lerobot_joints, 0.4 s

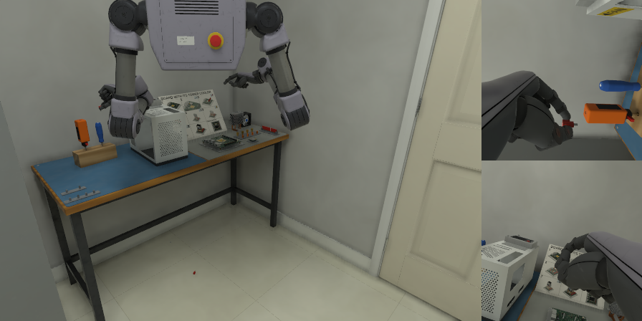R joints -7 21 136 62 -65 -6, 419 -141 1110, 13 60 -79, 75 46 47, 0, tips 33 78 95, 26 110 121, 5 40 64, -11 38 58, -27 36 55. L joints -10 9 113 -57 -75 18, 373 471 1053, -17 77 -61, -88 -40 -26, 1, tips 15 -35 124, 21 -57 125, 5 -45 63, -12 -42 56, -28 -39 51. Torso joints 581. Base. Camera -1043 -34 1353, 92 -9 -38, -10 -100 1
{"right_j1.pos": -7.0, "right_j2.pos": 21.1, "right_j3.pos": 136.2, "right_j4.pos": 62.3, "right_j5.pos": -65.2, "right_j6.pos": -6.2, "right_grip.pos": 0, "right_thumb_x.pos": 32.6, "right_thumb_y.pos": 78.2, "right_thumb_z.pos": 94.8, "right_index_x.pos": 26.4, "right_index_y.pos": 109.9, "right_index_z.pos": 121.2, "right_middle_x.pos": 5.0, "right_middle_y.pos": 40.1, "right_middle_z.pos": 63.8, "right_ring_x.pos": -11.3, "right_ring_y.pos": 37.8, "right_ring_z.pos": 58.4, "right_little_x.pos": -26.8, "right_little_y.pos": 36.1, "right_little_z.pos": 54.7, "left_j1.pos": -10.2, "left_j2.pos": 8.5, "left_j3.pos": 113.0, "left_j4.pos": -56.8, "left_j5.pos": -74.7, "left_j6.pos": 18.0, "left_grip.pos": 1, "left_thumb_x.pos": 14.9, "left_thumb_y.pos": -34.9, "left_thumb_z.pos": 124.1, "left_index_x.pos": 21.3, "left_index_y.pos": -56.9, "left_index_z.pos": 125.0, "left_middle_x.pos": 5.0, "left_middle_y.pos": -44.6, "left_middle_z.pos": 63.2, "left_ring_x.pos": -11.7, "left_ring_y.pos": -42.4, "left_ring_z.pos": 55.9, "left_little_x.pos": -27.6, "left_little_y.pos": -39.4, "left_little_z.pos": 51.3, "t1.pos": 581.4, "forward.pos": 0.0, "left.pos": 0.0, "turn_left.pos": 0.0}

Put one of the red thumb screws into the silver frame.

{"right_j1.pos": -7.0, "right_j2.pos": 21.1, "right_j3.pos": 136.2, "right_j4.pos": 62.3, "right_j5.pos": -65.2, "right_j6.pos": -6.1, "right_grip.pos": 0, "right_thumb_x.pos": 32.8, "right_thumb_y.pos": 78.2, "right_thumb_z.pos": 94.8, "right_index_x.pos": 26.0, "right_index_y.pos": 110.0, "right_index_z.pos": 121.1, "right_middle_x.pos": 5.0, "right_middle_y.pos": 40.2, "right_middle_z.pos": 64.0, "right_ring_x.pos": -11.1, "right_ring_y.pos": 37.9, "right_ring_z.pos": 58.3, "right_little_x.pos": -26.6, "right_little_y.pos": 35.4, "right_little_z.pos": 55.3, "left_j1.pos": -10.1, "left_j2.pos": 8.3, "left_j3.pos": 112.2, "left_j4.pos": -58.6, "left_j5.pos": -74.5, "left_j6.pos": 18.0, "left_grip.pos": 0, "left_thumb_x.pos": 17.1, "left_thumb_y.pos": -43.1, "left_thumb_z.pos": 121.9, "left_index_x.pos": 20.3, "left_index_y.pos": -49.1, "left_index_z.pos": 122.2, "left_middle_x.pos": 5.0, "left_middle_y.pos": -44.6, "left_middle_z.pos": 63.1, "left_ring_x.pos": -11.6, "left_ring_y.pos": -42.5, "left_ring_z.pos": 55.8, "left_little_x.pos": -27.4, "left_little_y.pos": -39.5, "left_little_z.pos": 51.2, "t1.pos": 581.4, "forward.pos": 0.1, "left.pos": -0.2, "turn_left.pos": 0.0}
